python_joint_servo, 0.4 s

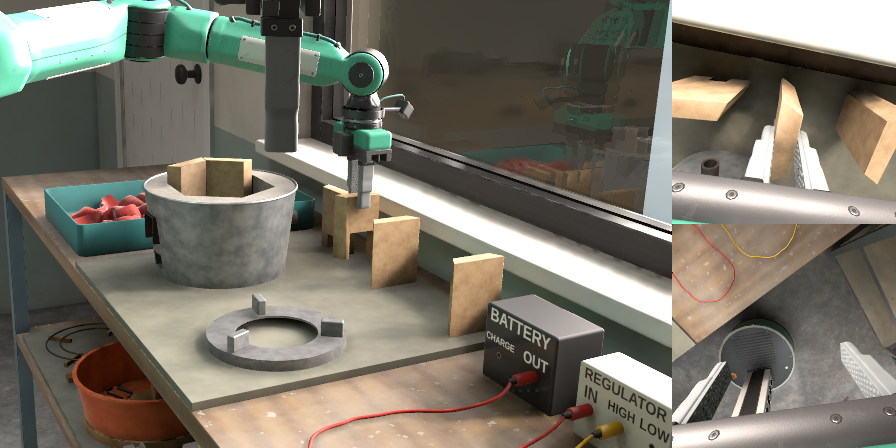R joints -22 136 38 107 -48 84 -141, 497 -293 399, 0 0 -100, 0 -100 0, 110. L joints 101 61 -111 76 98 -81 39, 640 526 128, 0 0 -100, 42 -91 -1, 19. Torso joints 623. Base. Camera 488 -933 507, 8 96 -28, 100 -7 3
right.servo_j([-0.384, 2.381, 0.665, 1.869, -0.831, 1.467, -2.457])
right.gripper.move(0.110)
left.servo_j([1.766, 1.068, -1.932, 1.335, 1.704, -1.411, 0.677])
left.gripper.move(0.019)
torso.move(0.623)
base.move(0.000, 0.000, 0.000)

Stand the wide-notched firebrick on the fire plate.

left.servo_j([1.922, 1.119, -1.918, 1.419, 1.720, -1.561, 0.826])
left.gripper.move(0.000)
